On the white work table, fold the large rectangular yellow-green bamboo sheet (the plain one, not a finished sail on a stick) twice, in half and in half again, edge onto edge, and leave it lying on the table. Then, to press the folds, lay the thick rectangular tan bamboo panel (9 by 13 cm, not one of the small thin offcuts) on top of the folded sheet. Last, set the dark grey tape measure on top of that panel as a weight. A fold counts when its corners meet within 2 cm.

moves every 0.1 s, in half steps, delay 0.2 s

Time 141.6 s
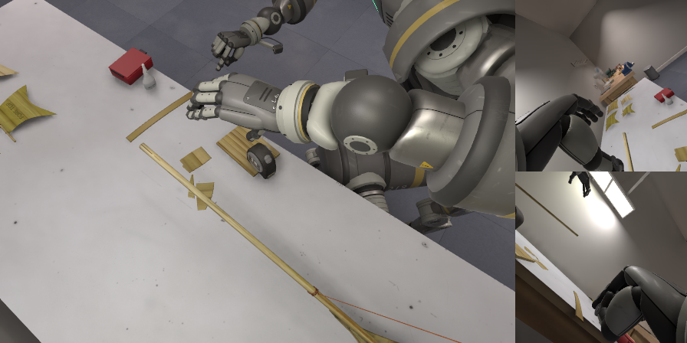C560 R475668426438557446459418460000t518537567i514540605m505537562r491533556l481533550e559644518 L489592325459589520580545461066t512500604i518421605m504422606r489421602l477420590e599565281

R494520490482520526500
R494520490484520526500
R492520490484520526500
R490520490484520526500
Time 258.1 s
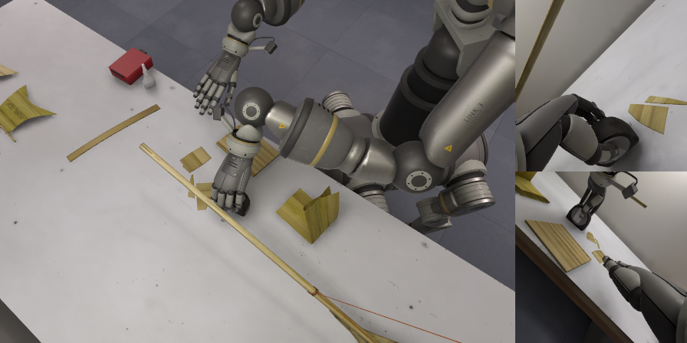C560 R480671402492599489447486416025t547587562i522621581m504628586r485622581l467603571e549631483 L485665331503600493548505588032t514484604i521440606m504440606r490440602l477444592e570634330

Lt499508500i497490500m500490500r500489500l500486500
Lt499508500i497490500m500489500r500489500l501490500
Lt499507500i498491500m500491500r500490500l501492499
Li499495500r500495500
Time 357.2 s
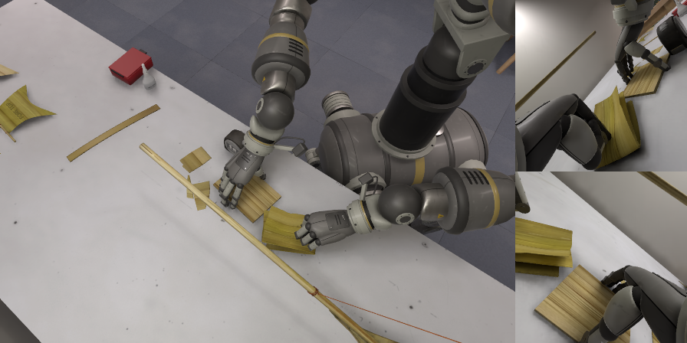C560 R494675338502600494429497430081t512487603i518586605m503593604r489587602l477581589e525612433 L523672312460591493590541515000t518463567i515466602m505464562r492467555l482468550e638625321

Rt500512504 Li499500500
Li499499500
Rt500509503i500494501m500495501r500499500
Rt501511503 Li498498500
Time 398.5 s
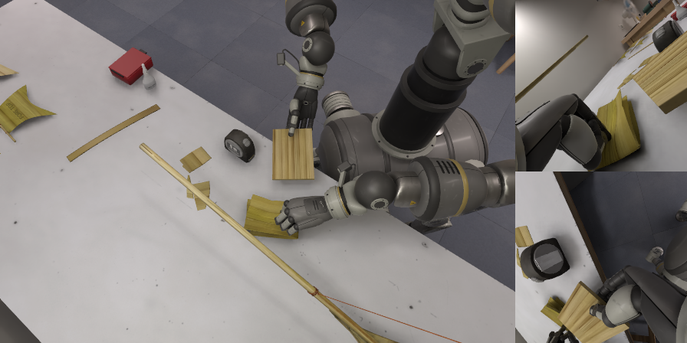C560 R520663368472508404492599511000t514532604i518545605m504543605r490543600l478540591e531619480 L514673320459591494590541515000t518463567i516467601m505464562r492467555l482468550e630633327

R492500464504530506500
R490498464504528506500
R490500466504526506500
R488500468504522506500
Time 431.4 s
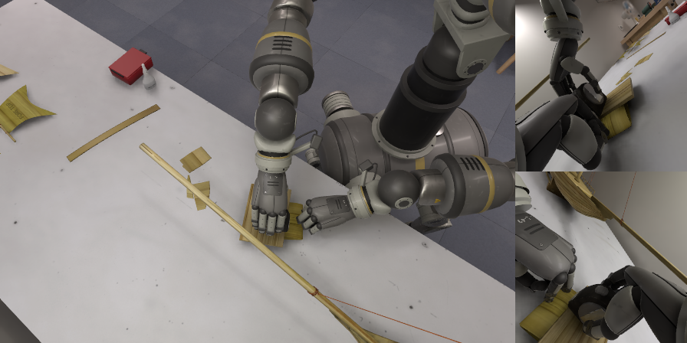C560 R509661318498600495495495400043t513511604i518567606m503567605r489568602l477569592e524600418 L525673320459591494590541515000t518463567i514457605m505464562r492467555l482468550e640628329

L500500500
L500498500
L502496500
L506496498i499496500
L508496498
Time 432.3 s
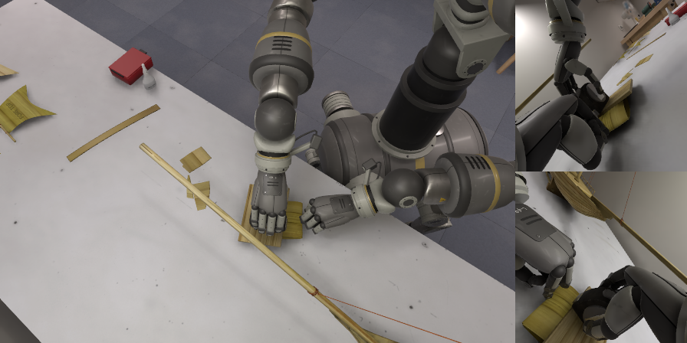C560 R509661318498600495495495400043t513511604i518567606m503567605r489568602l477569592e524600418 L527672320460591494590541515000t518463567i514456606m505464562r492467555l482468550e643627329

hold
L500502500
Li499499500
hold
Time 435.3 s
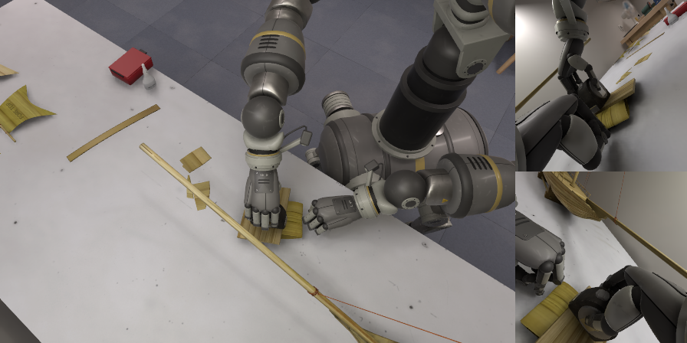C560 R507661319507600494495494400026t514519605i518559606m503557604r490555602l477553592e524601418 L528673320460591494590541515000t518463567i515462604m505464562r492467555l482468550e643627329

Rt500499500i500501500m500501500r500501500l500501500
hold
Ri500501500m500501500r500501500l500502500
Rt500500499i500501500m500501500r500501500
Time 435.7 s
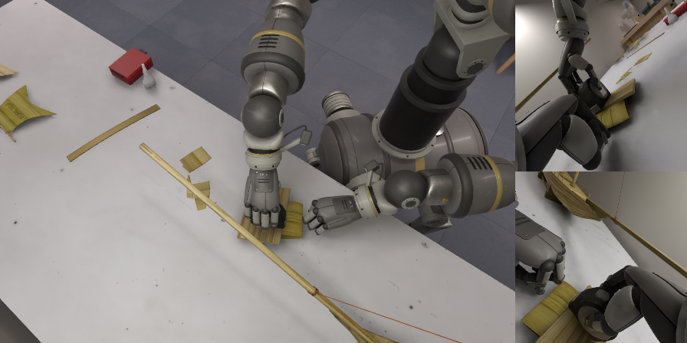C560 R507661319507600494495494400029t514517605i517560606m503558605r490556602l477554592e524601418 L528673320460591494590541515000t518463567i515462604m505464562r492467555l482468550e643627329

Rt500498500i500503500m500503500r500503500l500503500
Rt500494499i500506499m500507500r500508500l500509500
Rt499492500i500508499m500510500r500511500l500511500
Rt499494500i500505499m500507500r500509500l500513500
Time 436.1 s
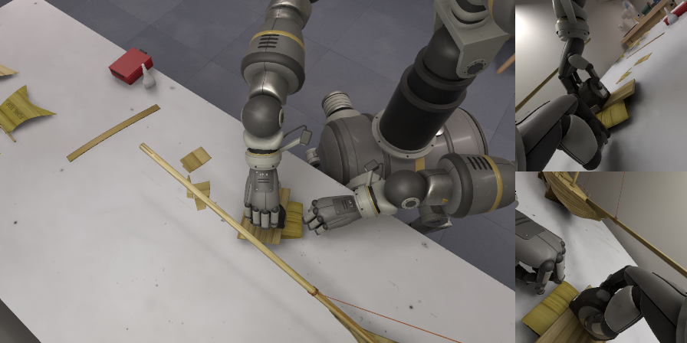C560 R507661319507600494495494400035t514515604i517564606m503562605r490559602l477558592e524601418 L528673320460591494590541515000t518463567i515462604m505464562r492467555l482468550e643627329

Rt499498500i500502500
Rr500502500
hold
hold
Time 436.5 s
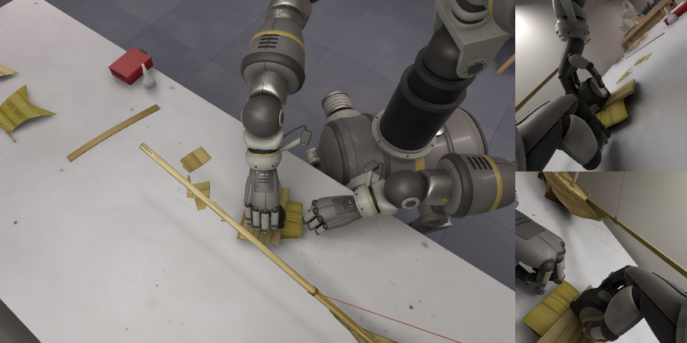C560 R507661319507600494495494400046t513510604i517568605m503569605r490568602l477571592e524601418 L528673320460591494590541515000t518463567i515462604m505464562r492467555l482468550e643627329

hold
hold
R502500500
hold
hold
R500500502
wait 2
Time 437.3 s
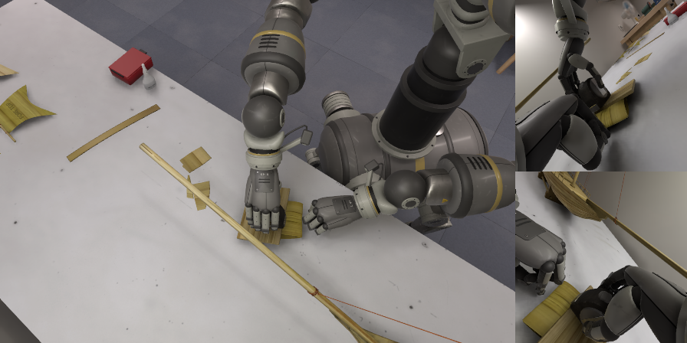C560 R507661319507600494495494400046t513510604i517568605m503569605r490568602l477571592e524601418 L528673320460591494590541515000t518463567i515462604m505464562r492467555l482468550e643627329

hold
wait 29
R500494500t500497500i500503500m500503500r500504500l500503500 L508492500
R500488500t500494500i500506500m500506500r500507500l501503500 L516484500
R498486502i500506500l501503500 L522478500
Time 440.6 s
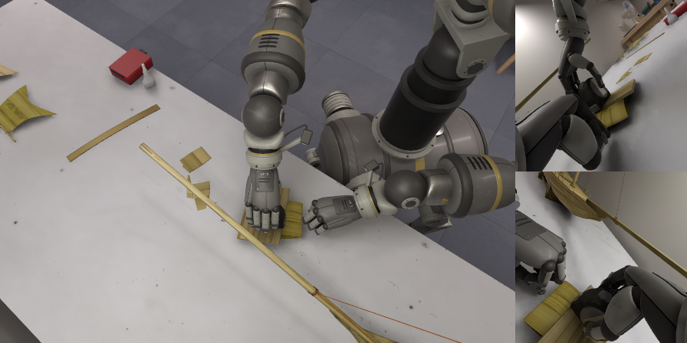C560 R507660319507600494495494400048t513509604i518570605m503570605r490570602l477573592e524601418 L529671320460591494590541515000t518463567i515462604m505464562r492467555l482468550e644626329

R498484502 L526476500
R498474502l500501500 L534472494
R496462502l499502499 L542470484
R496454502 L550468477
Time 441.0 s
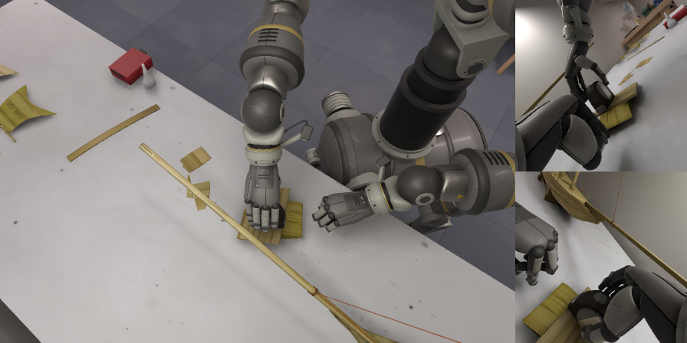C560 R507656320507600494495494400057t513504604i518575605m503574605r490575602l478575592e522599420 L534667319460591494590541515000t518463567i515462604m505464562r492467555l482468550e650621328

R496452508 L554464475
R498456528500504500500l500501500e470476540 L556464475
R501462552500510502500t500499500i500501500m501501500r500501500l500501500 L556464475
R503464576500516502500t500496500i500504500m501505500r500504500l500503499 L556464475
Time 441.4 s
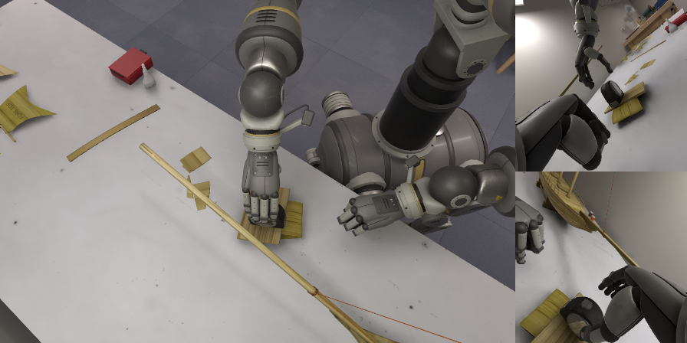C560 R506645324506600494493494400058t513504604i518575605m503574605r490575602l477577591e517594425 L547658313460591494590541515000t518463567i515462604m505464562r492467555l482468550e660608324

R505464590502518502500t500492500i500508500m500508500r500508500l500506498 L554466475
R507464596502518504500t500490500i500509500m500510500r500509500l500508496 L542472482
R507464596502518504500t500489499i500510499m500511500r500511500l500508496 L528482488
R507464596502518502500t500491498i500508498m500509499r500508499l500507496 L514492494
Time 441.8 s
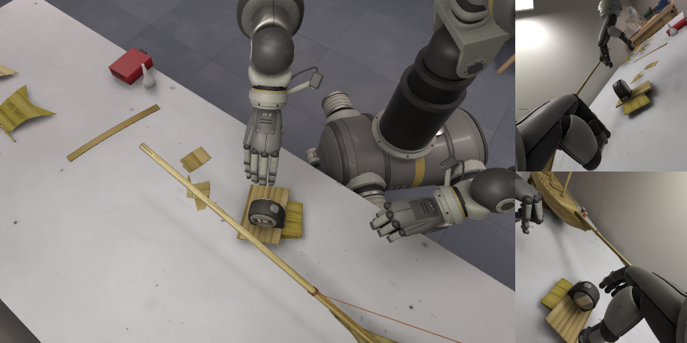C560 R507638341503600494481495402073t513497604i518582605m503582605r489582602l477582589e510592445 L557652309460591494590541515000t518463567i515462604m505464562r492467555l482468550e668593322

R507464594502518502500r500506499l499506497e493484590 L504498496
R507466588500518504500t500497499e497482582
R507470576500514504500m500501500
R505478556502510502500
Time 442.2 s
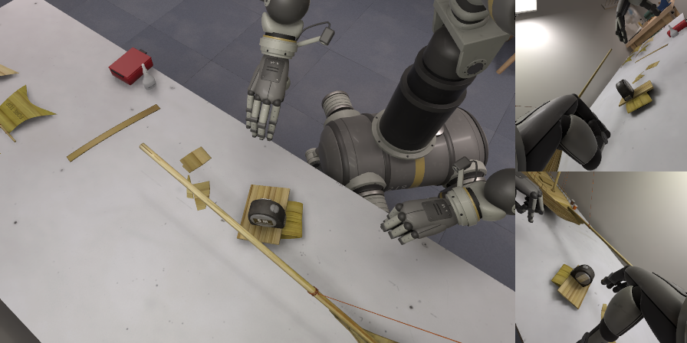C560 R508629364499600494466494406081t513488602i518587605m503591604r489591601l477589585e509589465 L559651308460591494590541515000t518463567i515462604m505464562r492467555l482468550e669590322

R502488534502506500500
R502496514
hold
R500500500
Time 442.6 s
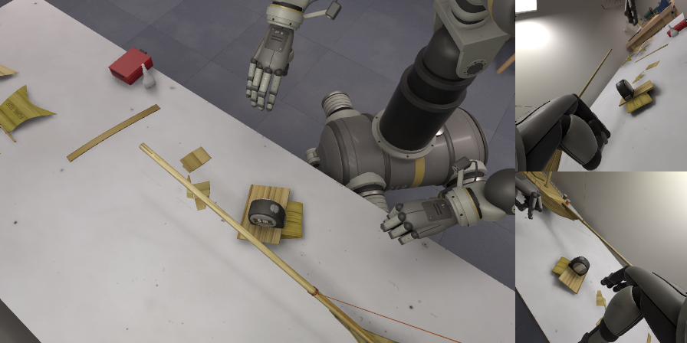C560 R509627370498600495463494407081t513488602i517587605m503591604r489591601l476589585e509588473 L559651308460591494590541515000t518463567i515462604m505464562r492467555l482468550e669590322

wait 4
R500500500500502500500
hold
R500500500
hold
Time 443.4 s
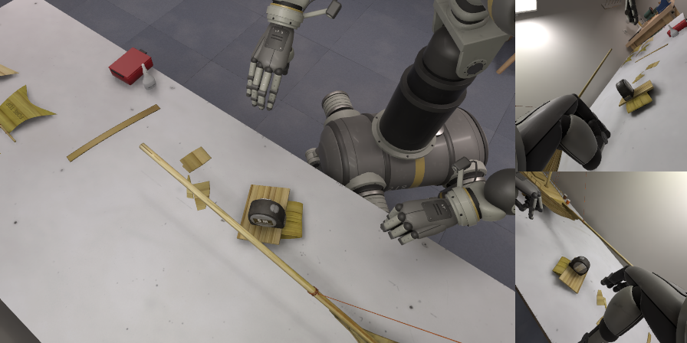C560 R509627371498600495462495408081t513488602i518587605m503591604r489591601l476589585e509588473 L559651308460591494590541515000t518463567i515462604m505464562r492467555l482468550e669590322

hold
hold
hold
hold
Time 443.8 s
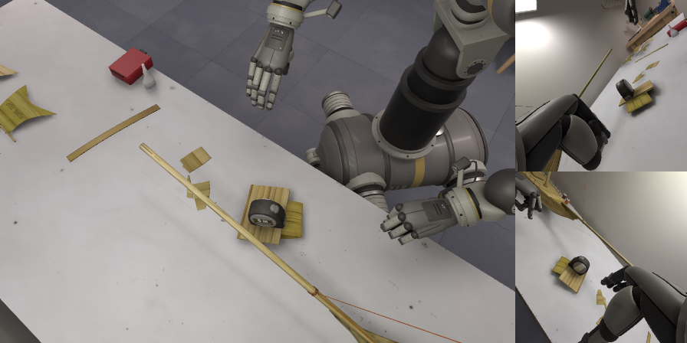C560 R509627370498600495462495408081t513488602i518587605m503591604r489591601l476589585e509588473 L559651308460591494590541515000t518463567i515462604m505464562r492467555l482468550e669590322

hold
hold
hold
hold
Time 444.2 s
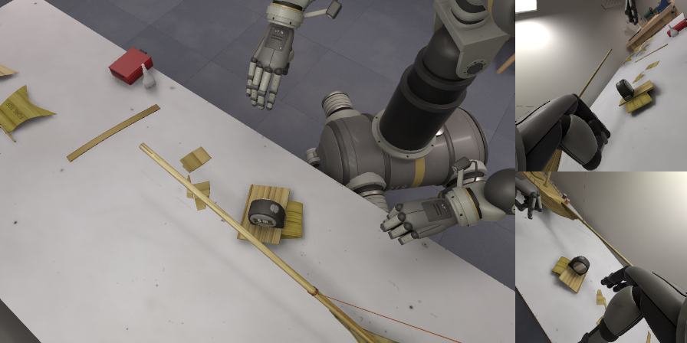C560 R509627370498600495462495408081t513488602i518588605m503591604r489591601l476589585e509588473 L559651308460591494590541515000t518463567i515462604m505464562r492467555l482468550e669590322

done
